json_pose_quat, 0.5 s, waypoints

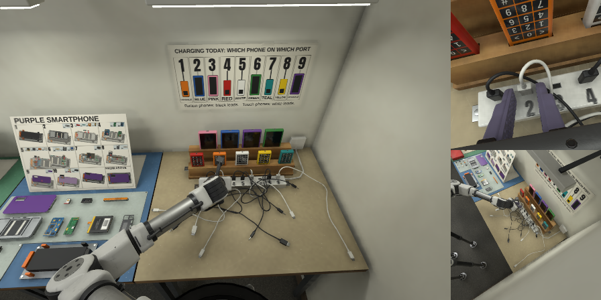R 785 10 44, 71 0 -71, 0 -100 0, 26. Base. Head -3 44. Camera 252 -4 723, 72 -3 -69, -5 -100 0
{"arm": {"position": [0.785, 0.010, 0.044], "rotation": [0.001, 0.924, 0.000, 0.383], "gripper": 0.026}, "base": [0.000, 0.000, 0.000], "head": [-0.047, 0.767]}

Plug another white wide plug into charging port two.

{"arm": {"rotation": [0.002, 0.924, 0.000, 0.381]}}
